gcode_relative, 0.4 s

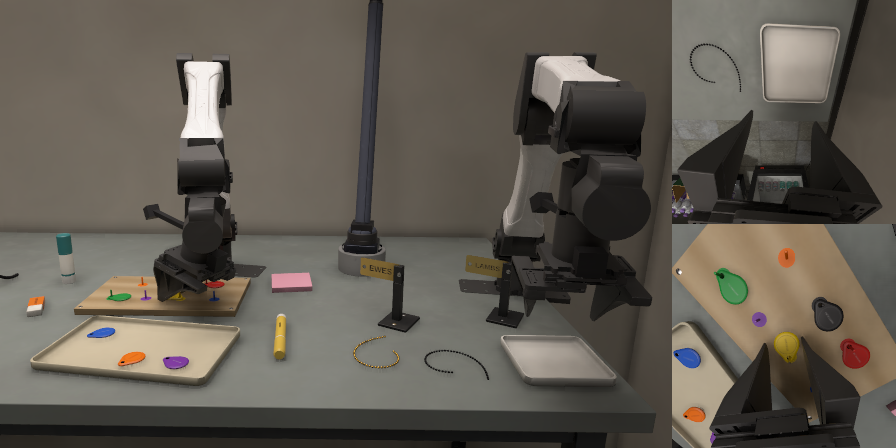R 250 -306 26, -7 -26 -96, -95 31 -1, 42. L 397 297 106, -7 2 -100, 1 100 2, 75. Camera 1035 118 370, -95 -16 -25, -17 99 1

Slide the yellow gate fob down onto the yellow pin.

T1 G91 G1 X-2.5 Y-0.2 Z22.8 A0.0 B0.8 C-0.2 S67.6
